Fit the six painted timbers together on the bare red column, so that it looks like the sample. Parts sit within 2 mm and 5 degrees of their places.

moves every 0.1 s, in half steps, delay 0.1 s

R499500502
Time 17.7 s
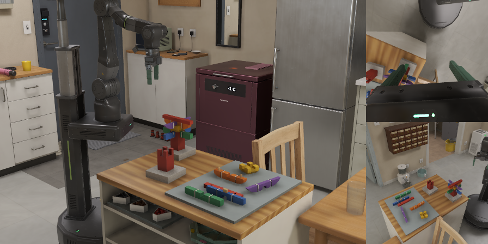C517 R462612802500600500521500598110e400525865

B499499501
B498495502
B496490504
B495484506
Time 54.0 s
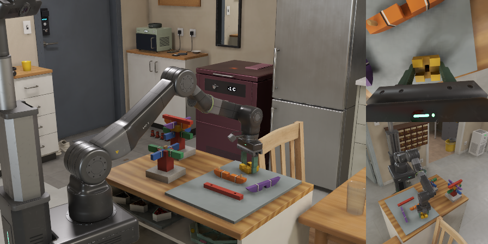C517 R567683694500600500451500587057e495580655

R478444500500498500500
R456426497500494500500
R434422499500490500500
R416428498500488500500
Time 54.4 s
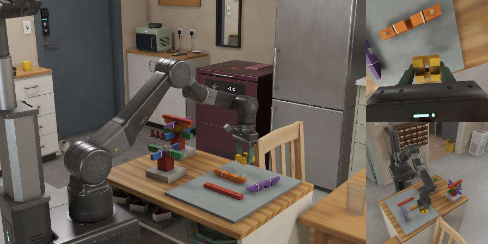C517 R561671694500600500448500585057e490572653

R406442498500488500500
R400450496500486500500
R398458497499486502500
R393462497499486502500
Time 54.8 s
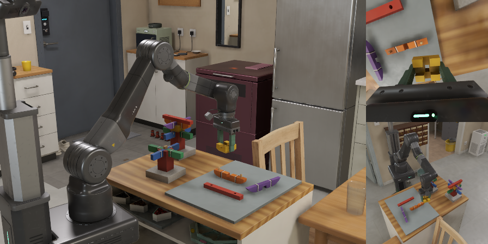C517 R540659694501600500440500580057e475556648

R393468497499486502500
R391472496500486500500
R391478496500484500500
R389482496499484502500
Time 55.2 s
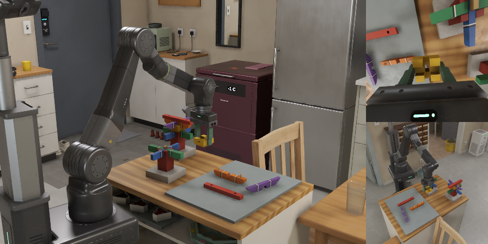C517 R517652693501600500432500573057e460544643

R390486498499486502500
R391488496500486500500
R399492498500486500500
R413498497499488502500
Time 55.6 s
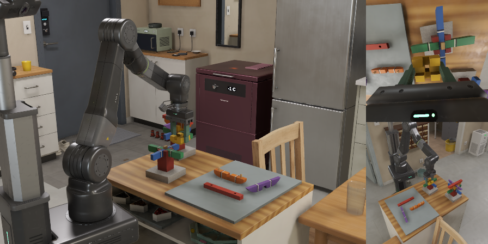C517 R494650692501600500424501565057e446536637

R436508498501490503500
R460516497
R481514499500498500500
R494506500
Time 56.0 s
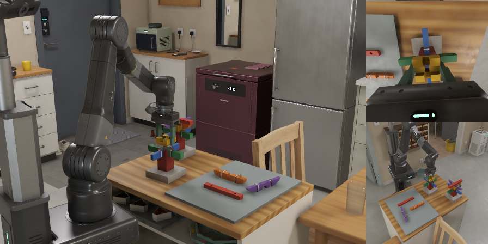C517 R481652692500600500420500560057e440534634

R499500497
hold
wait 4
R501500498
hold
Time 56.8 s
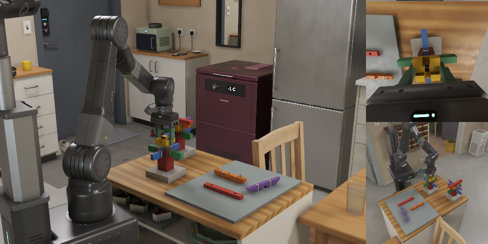C517 R481653692500600500420500560057e439534635

hold
R499498497
hold
R499502497
R499506497
R501508498
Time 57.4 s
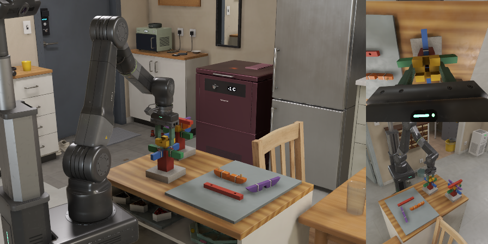C517 R481653692500600500420500560057e439534635

R501508498
R499510497
R499510497
R499510497
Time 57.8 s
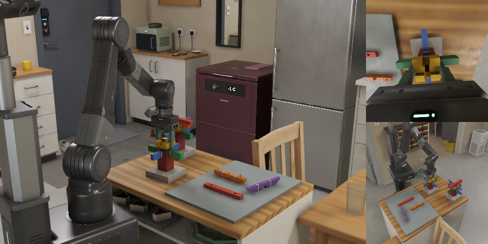C517 R481656692500600500420500560057e440535637

R501508498
hold
hold
R501498498
hold
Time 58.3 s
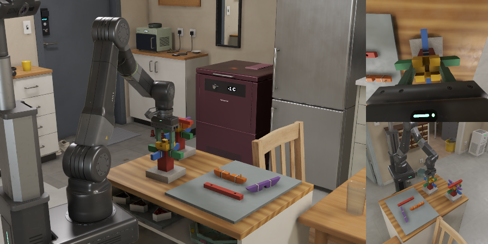C517 R481657692500600500420500560057e440535637

hold
hold
R499500497500500500513
hold
hold
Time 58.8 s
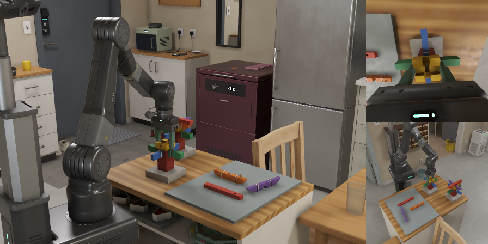C517 R481657692500600500420500560057e440535637

hold
hold
hold
R501480498
R503460497500502500500
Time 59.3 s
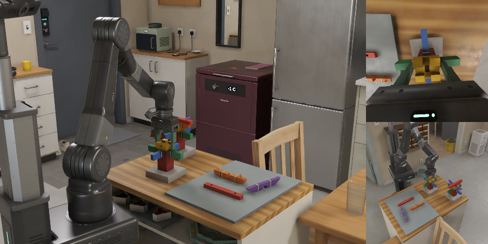C517 R481657692500600500420500560070e440535637

R514450493502510501500
R526452489502518501500
R539468484500526500500
R549484481500532500472
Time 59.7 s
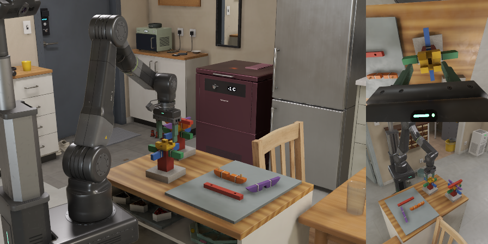C517 R484648691500600500424500565070e440533632

R552496478500536500500
R554500479500536500500
R554504479498536499500
R553508481498536499500
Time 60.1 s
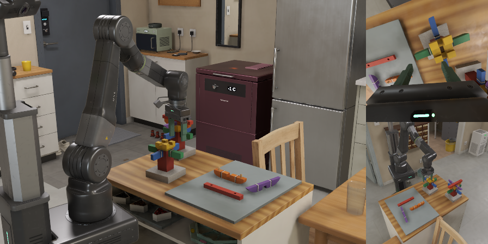C517 R497646686500600500446500584055e446534632

R551508480501536498500
R552510478501536498500
R552510478500536500500
R551512480500536500500
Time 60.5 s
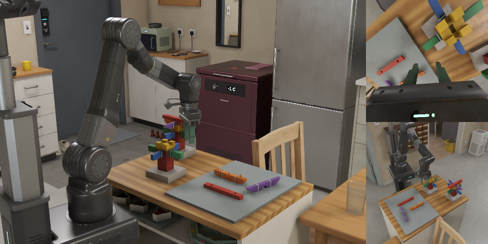C517 R507648683500600500468500595042e450536633

R551514480500536500500
R551514480501536498500
R552516478501536498500
R552516478500536500500
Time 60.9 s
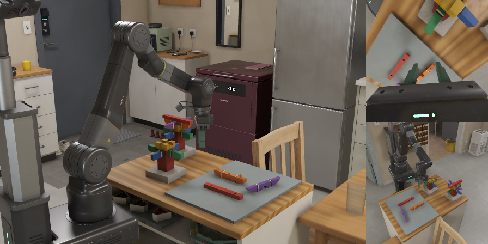C517 R519651679500600500495500600042e458539634

R552518478500536500500
R551518480501534498500
R551520480501534498500
R553522481500536500500
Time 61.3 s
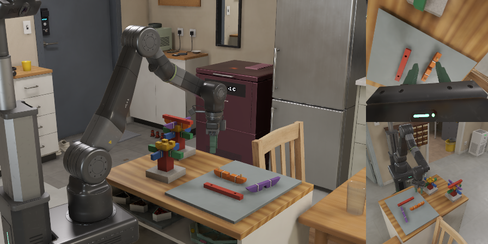C517 R531655675500600500522500598042e466543635

R551526480500536500500
R551528480500536500500
R551532480500536500500
R549538481501534498500
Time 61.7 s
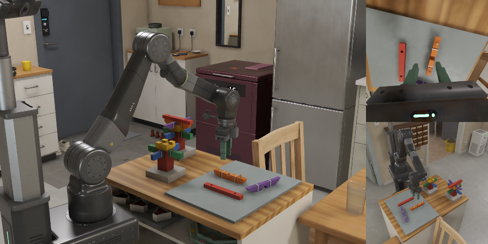C517 R542661671500600500548500588042e475548637

R542542483499530497500
R534542486498524499500
R522540489500514500500
R510532496501506498500
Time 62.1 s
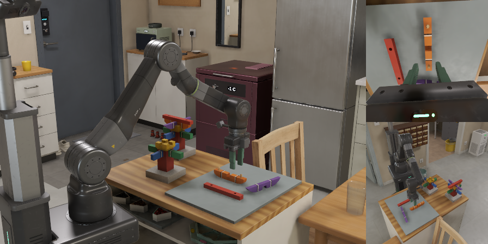C517 R552670667500600499566501575042e484556639

R501518498501502498500
R498504499
hold
hold
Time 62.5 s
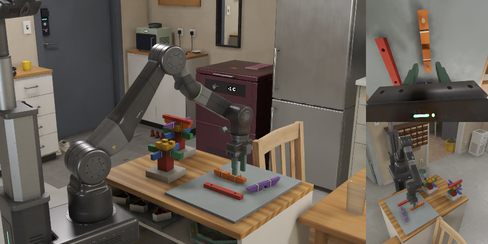C517 R554675667500600500568500573042e486558639

hold
hold
R497498501
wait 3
R498510499
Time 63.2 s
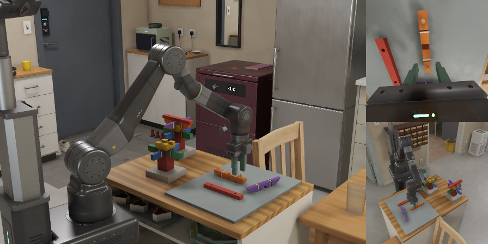C517 R553675667500600500568500573042e486558639

R498522499
R498532499
R498534499
R498526499
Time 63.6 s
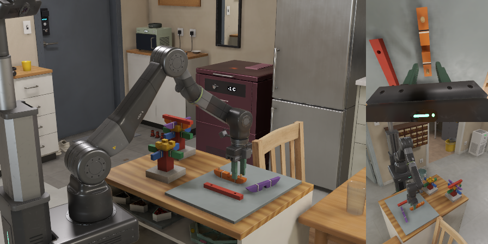C517 R553681667500600500568500573042e488561641

R498518499
hold
hold
hold
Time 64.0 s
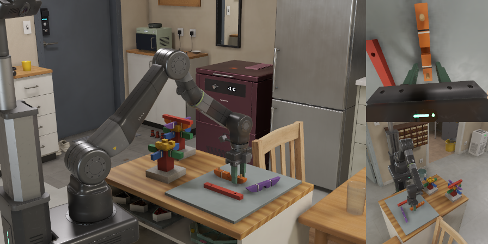C517 R553684667500600500568500573042e489562642

R498498499500500500467
hold
hold
hold
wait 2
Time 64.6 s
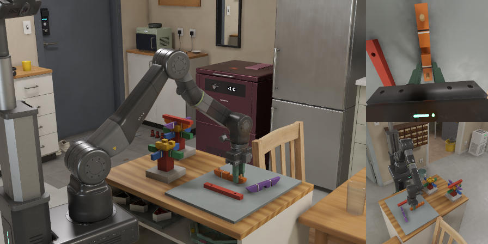C517 R553684667500600500568500573019e489562642

hold
hold
R498488499
R496466500
R488440504
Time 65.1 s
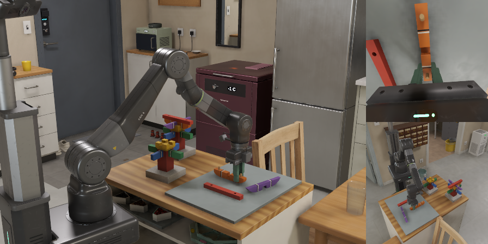C517 R553680667500600500568500573019e488561641

R474418506
R456408512500498500500
R441408517
R429418521499496502500
